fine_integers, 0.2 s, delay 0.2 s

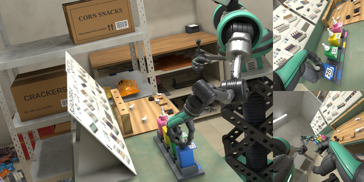R 197 -6 183, -59 81 -1, 81 59 -1, 51, tips 15 14 124, 24 80 126, 6 80 125, -10 40 66, -21 39 60. L 305 684 131, 0 2 -100, -93 38 0, 24, tips 16 -25 124, 24 -62 125, 5 -66 125, -10 -43 56, -22 -42 51. Base. Camera 201 1676 707, 22 -91 -34, -97 -17 -17
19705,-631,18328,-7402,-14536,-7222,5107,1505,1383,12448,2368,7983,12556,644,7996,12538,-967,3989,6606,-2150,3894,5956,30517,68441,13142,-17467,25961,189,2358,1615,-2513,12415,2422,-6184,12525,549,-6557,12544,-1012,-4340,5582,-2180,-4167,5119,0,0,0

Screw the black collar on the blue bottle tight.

19725,-548,18332,-7404,-14541,-7214,5095,1536,1342,12447,2369,7998,12557,592,7943,12538,-973,4005,6609,-2137,3923,5977,30319,68312,12881,-12100,28863,-3,894,1515,-5413,11415,2164,-4775,12026,553,-5124,11938,-1025,-4369,5555,-2139,-4165,5123,8,-18,0
